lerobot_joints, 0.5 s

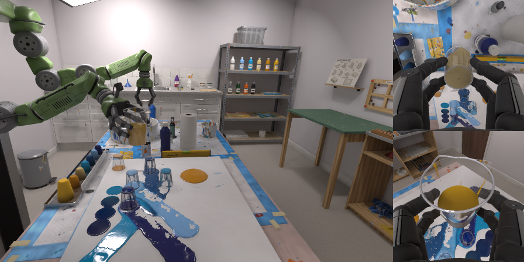R joints -10 -26 68 75 111 89 -71, 601 -275 344, 67 -55 -50, -64 -77 0, 58, tips 18 -38 147, 18 36 146, -18 37 146, -18 -38 146. L joints 12 17 73 24 119 149 -73, 583 301 316, 0 0 -100, 100 0 0, 35, tips 18 25 146, 18 -25 146, -18 -23 146, -18 23 147. Torso joints 785. Base. Camera 695 -978 559, 15 94 -31, 99 -14 3
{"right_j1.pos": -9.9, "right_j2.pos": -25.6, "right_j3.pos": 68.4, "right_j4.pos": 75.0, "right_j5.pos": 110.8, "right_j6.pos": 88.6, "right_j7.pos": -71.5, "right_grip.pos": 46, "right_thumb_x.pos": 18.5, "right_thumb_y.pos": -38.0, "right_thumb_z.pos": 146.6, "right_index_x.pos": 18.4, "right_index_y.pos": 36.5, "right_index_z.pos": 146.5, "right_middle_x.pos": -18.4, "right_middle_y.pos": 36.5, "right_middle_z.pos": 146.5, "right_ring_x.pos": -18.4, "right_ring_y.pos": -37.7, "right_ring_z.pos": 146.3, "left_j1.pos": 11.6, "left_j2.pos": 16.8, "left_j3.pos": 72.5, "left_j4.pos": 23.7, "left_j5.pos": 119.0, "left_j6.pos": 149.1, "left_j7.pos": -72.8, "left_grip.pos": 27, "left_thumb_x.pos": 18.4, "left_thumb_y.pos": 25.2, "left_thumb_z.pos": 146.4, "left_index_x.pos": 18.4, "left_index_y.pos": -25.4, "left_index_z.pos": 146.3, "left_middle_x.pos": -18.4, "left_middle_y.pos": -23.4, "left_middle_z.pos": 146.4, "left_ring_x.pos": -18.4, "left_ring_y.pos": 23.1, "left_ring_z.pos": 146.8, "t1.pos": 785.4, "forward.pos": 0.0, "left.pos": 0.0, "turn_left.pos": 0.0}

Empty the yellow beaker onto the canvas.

{"right_j1.pos": -19.2, "right_j2.pos": -14.2, "right_j3.pos": 63.0, "right_j4.pos": 63.1, "right_j5.pos": 108.1, "right_j6.pos": 90.5, "right_j7.pos": -67.6, "right_grip.pos": 35, "right_thumb_x.pos": 18.5, "right_thumb_y.pos": -29.2, "right_thumb_z.pos": 145.6, "right_index_x.pos": 18.4, "right_index_y.pos": 23.0, "right_index_z.pos": 144.6, "right_middle_x.pos": -18.4, "right_middle_y.pos": 22.8, "right_middle_z.pos": 144.4, "right_ring_x.pos": -18.4, "right_ring_y.pos": -24.0, "right_ring_z.pos": 144.4, "left_j1.pos": 11.6, "left_j2.pos": 16.7, "left_j3.pos": 72.6, "left_j4.pos": 23.7, "left_j5.pos": 119.0, "left_j6.pos": 149.1, "left_j7.pos": -72.8, "left_grip.pos": 15, "left_thumb_x.pos": 18.6, "left_thumb_y.pos": 17.9, "left_thumb_z.pos": 144.4, "left_index_x.pos": 18.4, "left_index_y.pos": -16.3, "left_index_z.pos": 144.2, "left_middle_x.pos": -17.4, "left_middle_y.pos": -14.5, "left_middle_z.pos": 143.5, "left_ring_x.pos": -17.4, "left_ring_y.pos": 16.1, "left_ring_z.pos": 145.4, "t1.pos": 785.5, "forward.pos": 0.1, "left.pos": -0.1, "turn_left.pos": 0.0}
